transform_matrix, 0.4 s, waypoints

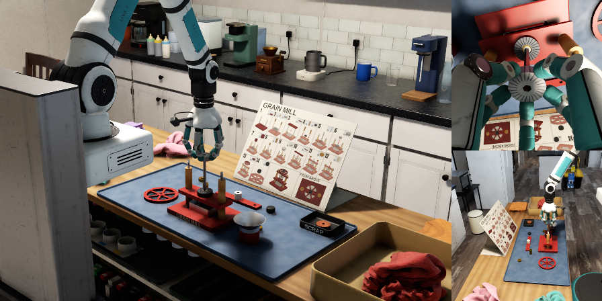R 515 45 212, 0 0 -100, 95 33 0, 36, tips 0 -25 147, 24 -8 146, 16 22 146, -16 22 146, -25 -7 147. Base. Camera -710 -1021 804, 73 59 -34, 63 -78 0
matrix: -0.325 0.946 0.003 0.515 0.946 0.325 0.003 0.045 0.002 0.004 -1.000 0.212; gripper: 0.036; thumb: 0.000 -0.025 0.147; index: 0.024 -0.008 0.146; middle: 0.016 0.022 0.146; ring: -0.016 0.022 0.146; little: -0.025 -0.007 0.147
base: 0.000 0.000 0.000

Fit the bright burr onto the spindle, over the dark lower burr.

matrix: -0.326 0.946 0.003 0.514 0.946 0.326 0.003 0.045 0.002 0.004 -1.000 0.200; gripper: 0.022; thumb: 0.000 -0.015 0.142; index: 0.013 -0.004 0.140; middle: 0.009 0.012 0.141; ring: -0.009 0.011 0.140; little: -0.013 -0.004 0.141
